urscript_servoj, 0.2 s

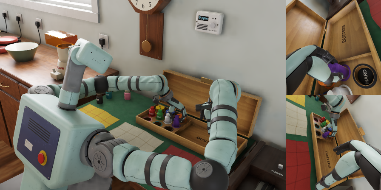R joints 5 102 43 108 146 -88 9, 481 -350 202, 0 0 -100, 70 72 0, 81, tips 13 -10 103, 18 89 104, 3 90 105. L joints 104 25 -61 72 94 -74 34, 628 -118 57, 0 0 -100, -56 83 0, 23, tips 13 -21 104, 18 -57 105, 4 -58 105. Torso joints 80. Base. Camera -282 -744 733, 66 61 -45, 68 -73 0
servoj([0.0805, 1.7799, 0.7541, 1.8850, 2.5438, -1.5443, 0.1617]) # right
rq_move(0) # right
set_thumb([0.013, -0.010, 0.103]) # right
set_index([0.018, 0.089, 0.104]) # right
set_middle([0.003, 0.090, 0.105]) # right
servoj([1.8202, 0.4361, -1.0725, 1.2639, 1.6324, -1.2933, 0.5911]) # left
rq_move(181) # left
set_thumb([0.013, -0.021, 0.104]) # left
set_index([0.018, -0.057, 0.105]) # left
set_middle([0.004, -0.058, 0.105]) # left
set_torso([0.080])
set_base([0.000, 0.000, 0.0000])

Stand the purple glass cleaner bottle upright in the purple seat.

servoj([1.8110, 0.4357, -1.0756, 1.2688, 1.6218, -1.2851, 0.5916]) # left
rq_move(230) # left
set_thumb([0.013, -0.030, 0.102]) # left
set_index([0.017, -0.052, 0.104]) # left
set_middle([0.004, -0.054, 0.104]) # left
